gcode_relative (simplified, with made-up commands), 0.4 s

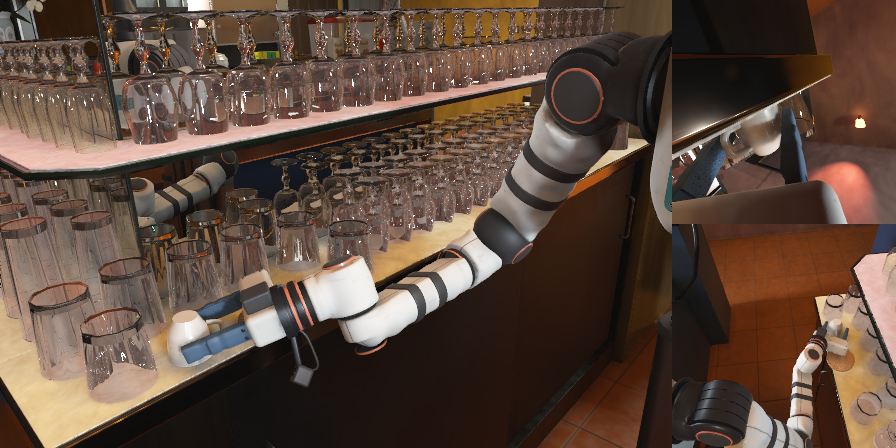R 507 -400 26, 91 -32 -27, 34 94 0, 70. Camera 657 175 392, -51 -79 -35, -83 55 -4

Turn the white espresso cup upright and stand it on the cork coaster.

G91 G1 X5.2 Y-4.7 Z-2.1
